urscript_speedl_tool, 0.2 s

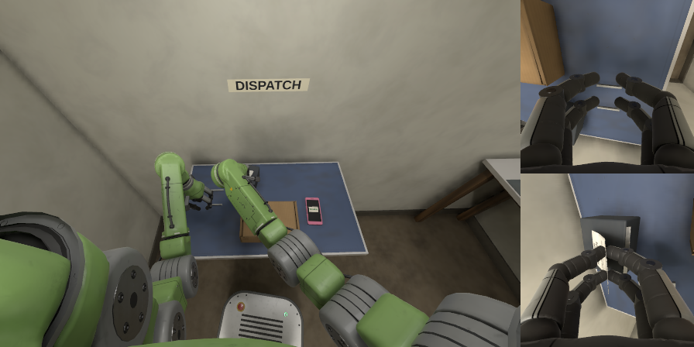R -74 717 501, 12 83 55, -17 56 -81, 0, tips 19 -8 146, 18 5 146, -18 6 147, -18 -6 147. L -226 723 371, 17 99 1, -98 17 -2, 19, tips 19 18 147, 18 -17 147, -18 -18 147, -18 18 146. Base. Camera 1621, 0 81 58, 100 0 0

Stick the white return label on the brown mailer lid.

speedl(in_tool([0.061, -0.021, -0.125, 0.00, -0.05, -0.08]), a=5) # right
rq_move(255) # right
set_thumb([0.000, 0.000, 0.000]) # right
set_index([0.000, 0.000, 0.000]) # right
set_middle([0.000, 0.000, 0.000]) # right
set_ring([0.000, -0.005, 0.000]) # right
speedl(in_tool([0.000, -0.003, 0.001, 0.00, 0.00, 0.00]), a=5) # left
rq_move(215) # left
set_thumb([0.000, 0.000, 0.000]) # left
set_index([0.000, 0.000, 0.000]) # left
set_middle([0.000, 0.000, 0.000]) # left
set_ring([0.000, 0.000, 0.000]) # left
set_base([0.000, 0.000, 0.00])
